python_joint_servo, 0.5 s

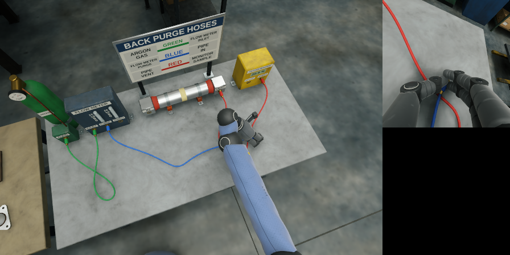R joints -5 41 7 91 22 -104 147, 510 -850 28, -27 -55 -79, -96 6 29, 0, tips 0 -7 173, 15 2 174, -15 12 177. Torso joints 879. Base. Camera 326 -429 992, 35 -17 -92, -45 -89 -1
arm.servo_j([-0.081, 0.722, 0.115, 1.581, 0.383, -1.820, 2.562])
arm.gripper.move(0.000)
arm.move_thumb(0.000, -0.007, 0.173)
arm.move_index(0.015, 0.002, 0.174)
arm.move_middle(-0.015, 0.012, 0.177)
torso.move(0.879)
base.move(0.000, 0.000, 0.000)

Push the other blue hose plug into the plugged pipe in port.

arm.servo_j([-0.119, 0.730, 0.143, 1.734, 0.308, -1.841, 2.524])
arm.move_thumb(0.000, 0.002, 0.169)
arm.move_index(0.015, -0.001, 0.173)
arm.move_middle(-0.015, 0.000, 0.173)
base.move(0.000, 0.000, 0.001)
